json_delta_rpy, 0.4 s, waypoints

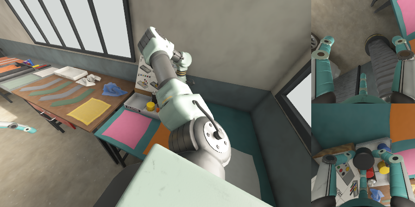R 238 -698 204, -1 0 -100, 62 78 0, 45, tips 0 -30 146, 28 16 146, -26 16 146. L 550 46 347, 0 0 -100, 0 -100 0, 142, tips 0 82 147, 71 -41 147, -71 -41 147. Base. Head -60 42. Camera 68 -75 664, 37 -64 -67, -87 -50 0

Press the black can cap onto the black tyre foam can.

{"right": {"position": {"x": 152.4, "y": 12.8, "z": 1.2}, "rotation": {"roll": 0.1, "pitch": -0.1, "yaw": 0.1}, "grip": 0.22, "thumb": {"thumb_x": 0.0, "thumb_y": 13.4, "thumb_z": -4.7}, "index": {"index_x": -18.8, "index_y": -10.2, "index_z": -7.9}, "middle": {"middle_x": 18.0, "middle_y": -11.2, "middle_z": -8.0}}, "left": {"position": {"x": -0.1, "y": -0.1, "z": 0.0}, "rotation": {"roll": -0.1, "pitch": -0.1, "yaw": 0.0}}}
